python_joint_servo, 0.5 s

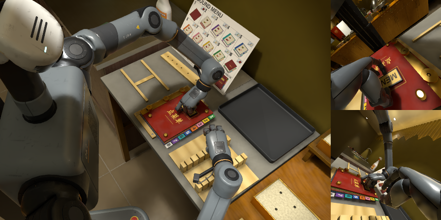R joints 38 31 -67 80 -36 30 76, 483 137 153, 5 64 -77, 5 77 64, 12, tips 17 32 123, 25 61 125, 6 61 124, -14 61 121. L joints 69 60 -121 59 -39 74 20, 458 364 35, 2 5 -100, 86 51 4, 20, tips 16 -21 108, 26 -71 109, 6 -45 63, -14 -43 56. Torso joints 800. Base. Camera 262 -395 1042, 8 61 -79, 99 -13 -1
right.servo_j([0.660, 0.545, -1.161, 1.396, -0.624, 0.531, 1.335])
right.gripper.move(0.012)
right.move_thumb(0.017, 0.032, 0.123)
right.move_index(0.025, 0.061, 0.125)
right.move_middle(0.006, 0.061, 0.124)
right.move_ring(-0.014, 0.061, 0.121)
left.servo_j([1.208, 1.041, -2.115, 1.027, -0.676, 1.289, 0.353])
left.gripper.move(0.020)
left.move_thumb(0.016, -0.021, 0.108)
left.move_index(0.026, -0.071, 0.109)
left.move_middle(0.006, -0.045, 0.063)
left.move_ring(-0.014, -0.043, 0.056)
torso.move(0.800)
base.move(0.000, 0.000, 0.000)

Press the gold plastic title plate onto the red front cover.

right.servo_j([0.659, 0.543, -1.161, 1.392, -0.623, 0.533, 1.332])
right.move_index(0.025, 0.062, 0.125)
right.move_middle(0.006, 0.060, 0.124)
right.move_ring(-0.013, 0.061, 0.121)
left.servo_j([1.210, 1.040, -2.115, 1.023, -0.677, 1.294, 0.350])
left.gripper.move(0.021)
left.move_thumb(0.016, -0.020, 0.108)
left.move_index(0.026, -0.072, 0.109)
